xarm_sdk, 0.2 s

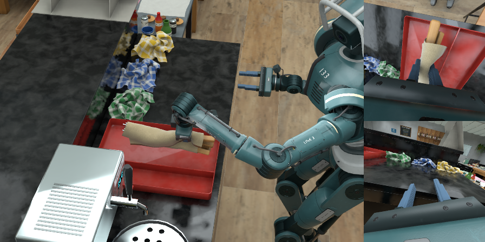R 393 -188 33, 100 1 -2, 2 -91 42, 47. L 546 279 143, 1 -38 -93, 0 93 -38, 21. Base. Camera 372 1545 1359, 11 -73 -67, -99 -16 1
right.set_servo_cartesian([392.9, -188.2, 33.2, 92.6, -65.2, 88.2])
right.set_gripper_position(364)
left.set_servo_cartesian([545.7, 279.3, 142.6, -157.8, 0.6, -179.6])
left.set_gripper_position(166)
base.move(0.0, 0.0, 0.0)

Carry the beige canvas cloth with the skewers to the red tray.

right.set_servo_cartesian([392.9, -188.3, 32.9, 92.6, -65.2, 88.1])
left.set_servo_cartesian([560.4, 317.6, 142.6, -158.0, 0.7, -179.5])
left.set_gripper_position(121)
base.move(0.0, -0.1, 0.0)
